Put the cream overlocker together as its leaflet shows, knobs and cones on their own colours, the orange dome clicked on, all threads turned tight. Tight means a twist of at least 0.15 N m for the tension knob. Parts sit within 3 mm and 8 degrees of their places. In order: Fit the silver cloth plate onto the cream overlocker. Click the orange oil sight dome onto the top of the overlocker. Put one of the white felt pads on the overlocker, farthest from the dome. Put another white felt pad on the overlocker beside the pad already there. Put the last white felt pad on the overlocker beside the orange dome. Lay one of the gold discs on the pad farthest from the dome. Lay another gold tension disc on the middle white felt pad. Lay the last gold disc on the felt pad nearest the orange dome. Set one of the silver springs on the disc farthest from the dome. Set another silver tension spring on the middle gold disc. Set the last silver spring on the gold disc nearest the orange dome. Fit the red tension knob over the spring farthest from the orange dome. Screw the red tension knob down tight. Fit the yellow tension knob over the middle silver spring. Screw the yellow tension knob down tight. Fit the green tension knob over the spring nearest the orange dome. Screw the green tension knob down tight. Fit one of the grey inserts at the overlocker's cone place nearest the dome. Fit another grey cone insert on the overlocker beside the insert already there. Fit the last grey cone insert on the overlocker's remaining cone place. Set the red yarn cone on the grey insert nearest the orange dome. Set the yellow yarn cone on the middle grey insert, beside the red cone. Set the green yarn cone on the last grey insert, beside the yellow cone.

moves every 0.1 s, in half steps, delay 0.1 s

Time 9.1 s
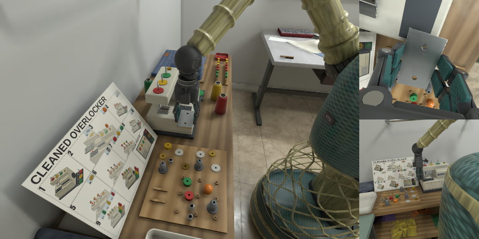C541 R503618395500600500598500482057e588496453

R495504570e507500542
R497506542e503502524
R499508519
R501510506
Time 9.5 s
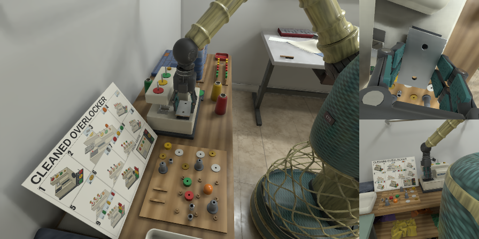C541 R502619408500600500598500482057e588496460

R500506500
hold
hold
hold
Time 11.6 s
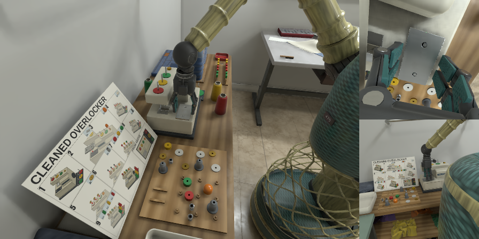C541 R502619408500600500598500482064e589496459

R509482467500494500500
R515498437500484500500
R520506416500474500500e487508466
R523510408500466500500e483512469
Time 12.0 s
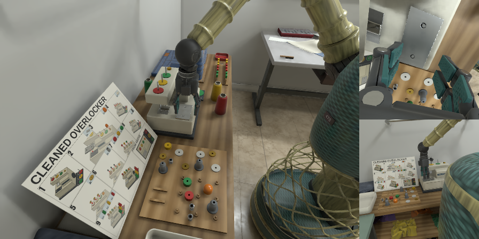C541 R505617396500600500600500492064e588495454

R522510410500462500500e482514466
R521510407498462499500e480514462
R522512406498462499500e479516461
R522512406500460500500e479518461
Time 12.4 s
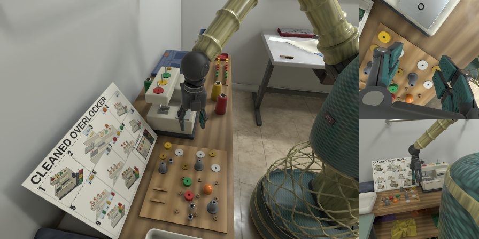C541 R510620377500600500598500521064e584498446

R524512407499460502500e480520459
R524512407497462500500e481522457
R524512407498462499500e479524456
R521512407500460500500e479526453
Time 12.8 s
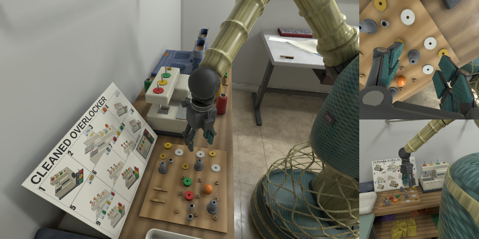C541 R515622356500600500588500548064e580503436

R523516408500460500500e480528452
R524516407498462499500e480530449
R522518413498468499500e483528451
R517520427499480502500e487524452
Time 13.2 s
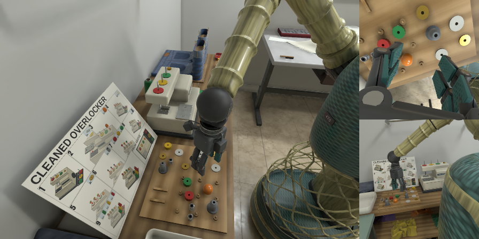C541 R520626337501600500571499570064e576509425

R513526450499490502500
R506530477
R501526496
hold
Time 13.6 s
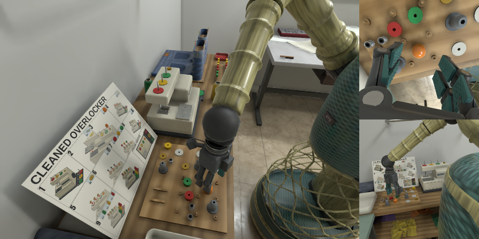C541 R521632330500600500568500573064e574513419

hold
hold
hold
R499520502500500500478
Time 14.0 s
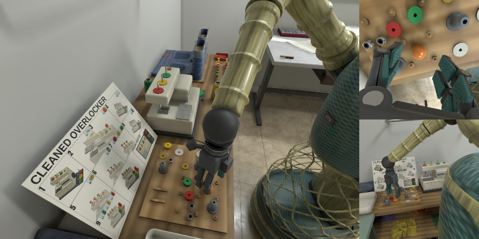C541 R521632330500600500568500573064e574513419

R499540502
R500552500e482526490
R498548499e484526491
R500536500
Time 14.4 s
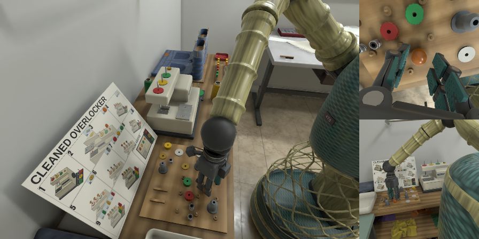C541 R521641330500600500568500573042e571517417

R500522500
R500510500
hold
hold
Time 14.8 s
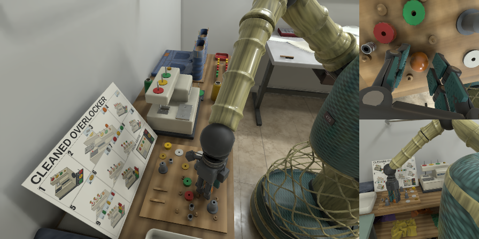C541 R521645331500600500568500573042e571519416

hold
R500498500500500500479
hold
hold
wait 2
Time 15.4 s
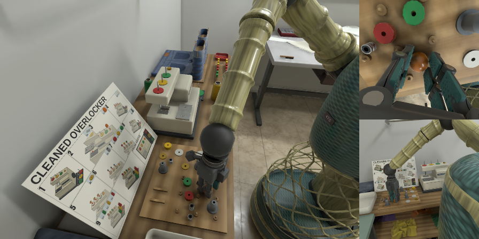C541 R521645331500600500568500573029e571519416

hold
R500490500
R500474500
R498454510
R493440527e512472538
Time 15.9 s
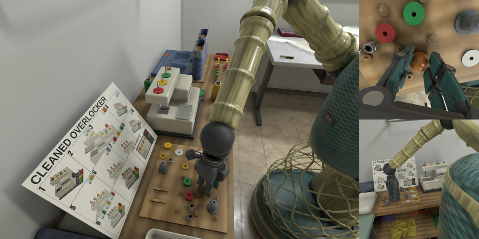C541 R521641331500600500568500574029e572516418

R487434550500498500500e510470559
R481434572501496498500e513468572
R476438586501494498500e514470581
R473444591500494500500e515476584
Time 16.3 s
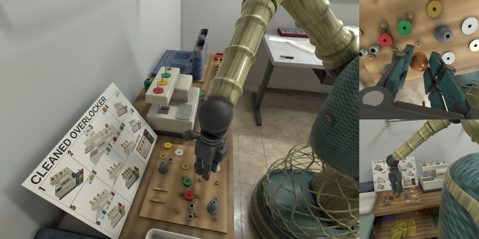C541 R518627343500600500566500575029e575509433

R473448594500494500500e515480584
R474450596501494498500e516482582
R472450595501494498500e518484579
R472452595500494500500e519488577
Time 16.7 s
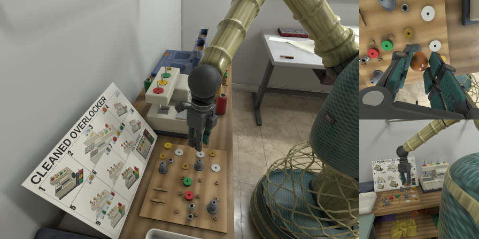C541 R512616363500600500563500578029e578505451

R474454596502492501500e519492577
R473454598502492501500e520494575
R473454598501494498500e521496571
R474456596501494498500e522498567
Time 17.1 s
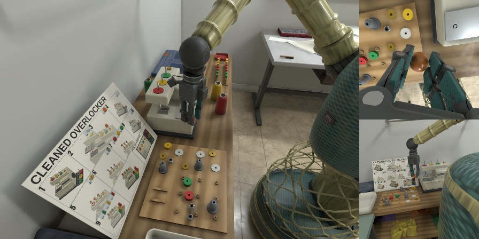C541 R506606384500600500559501581029e583504468

R472456595502494501500e523500565
R471456597502494501500e522504562
R473456598501494498500e522504559
R473460598501494498500e520506558
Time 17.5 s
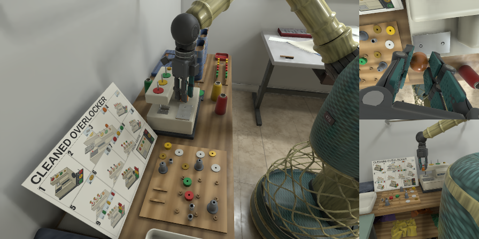C541 R500596405500600500555500584029e588504482

R472460600502492501500e520508555
R472464600502492501500e520510551
R472466600500494500500e518512547
R470470601500494500500e515514545
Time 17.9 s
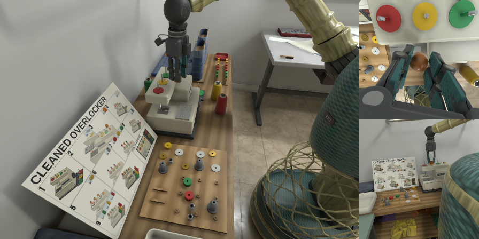C541 R493588427500600500550500586029e592507494

R469476603502494501500e512516545
R471484604502494501500e509520543
R475502595501494498500e505522538
R478522580e500526532
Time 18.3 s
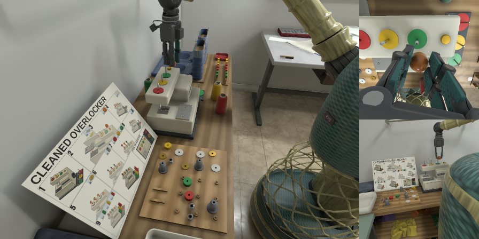C541 R487584449500600499546501589029e594511503

R484534555502498501500
R492536526
R499528504
R501518498
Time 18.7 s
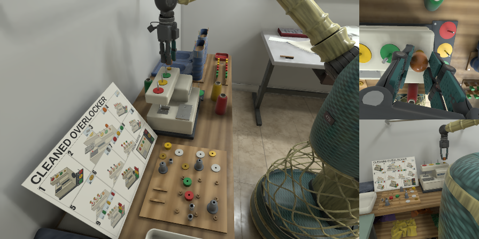C541 R484590459500600500545500589029e593515506

R501510498
hold
hold
hold
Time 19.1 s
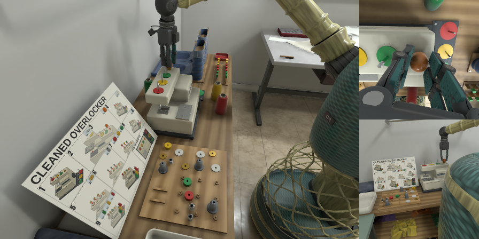C541 R484593459500600500545500589029e593515506

hold
hold
hold
R501498498
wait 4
R502502501
R502506501
R501510498
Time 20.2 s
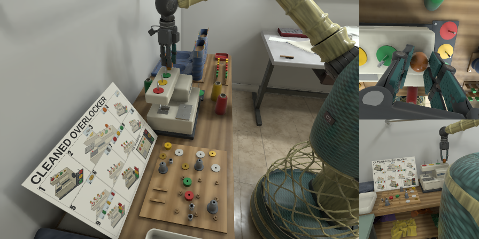C541 R484593459500600500545500589029e593515507

R501512498
R501512498
R500514500
R501516498
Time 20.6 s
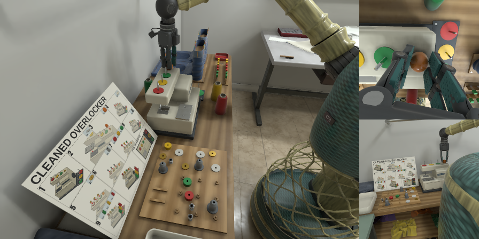C541 R484596459500600500545500589029e593516507

R501516498e495512507
R501520498
R501524498
R501528498
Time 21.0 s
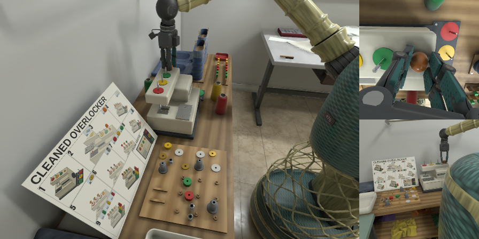C541 R484596459499600500545500589029e592516507

hold
R503528500
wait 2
R503520500
R503510500
R501504498
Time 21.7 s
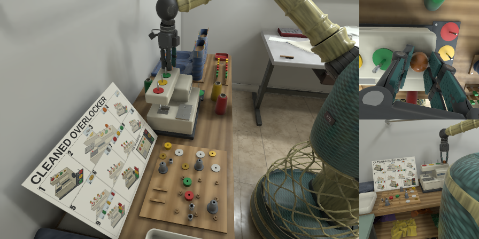C541 R484596459499600500545500589029e592516507

R501496498
hold
hold
R503494500500500500516
